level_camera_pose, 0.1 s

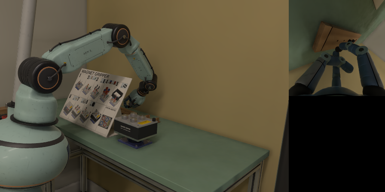R -68 417 1584, -44 71 55, -45 -71 54, 21, tips 0 28 100, 15 6 146, -11 4 144. Base. Camera 472, 1 22 98, 100 -5 0
R483604646456571555455429554021t500500500i500500500m500500500 B500500500

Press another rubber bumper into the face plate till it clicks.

R482604646457571555462430560006t500500499i495500498m504500498
